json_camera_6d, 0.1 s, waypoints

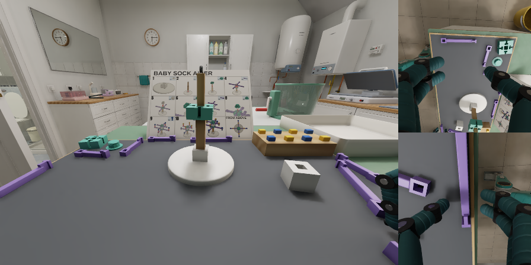R 269 129 151, -1 94 35, -1 35 -94, 43, tips 0 -30 145, 12 30 146, -12 30 147. L -381 -174 185, 0 94 35, 0 -35 94, 55, tips 0 37 145, 12 -36 147, -12 -36 147. Base. Head 0 20. Camera 209, 0 -94 -34
{"right": {"position": [0.269, 0.129, 0.151], "rotation": [1.000, 0.008, -0.002, -0.005, 0.352, -0.936], "gripper": 0.043, "thumb": [0.000, -0.030, 0.145], "index": [0.012, 0.030, 0.146], "middle": [-0.012, 0.030, 0.147]}, "left": {"position": [-0.381, -0.174, 0.185], "rotation": [-1.000, -0.004, 0.003, 0.005, -0.346, 0.938], "gripper": 0.055, "thumb": [0.000, 0.037, 0.145], "index": [0.012, -0.036, 0.147], "middle": [-0.012, -0.036, 0.147]}, "base": [0.000, 0.000, 0.000], "head": [0.000, 0.351]}

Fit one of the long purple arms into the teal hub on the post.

{"right": {"position": [0.268, 0.135, 0.153], "rotation": [1.000, -0.003, 0.002, 0.003, 0.346, -0.938], "gripper": 0.032, "thumb": [0.000, -0.024, 0.145], "index": [0.012, 0.025, 0.145], "middle": [-0.012, 0.024, 0.146]}, "left": {"position": [-0.381, -0.174, 0.185], "rotation": [-1.000, -0.004, 0.003, 0.004, -0.346, 0.938], "gripper": 0.055, "thumb": [0.000, 0.038, 0.145], "index": [0.012, -0.036, 0.147], "middle": [-0.012, -0.036, 0.147]}, "base": [0.000, 0.001, 0.000], "head": [0.004, 0.351]}
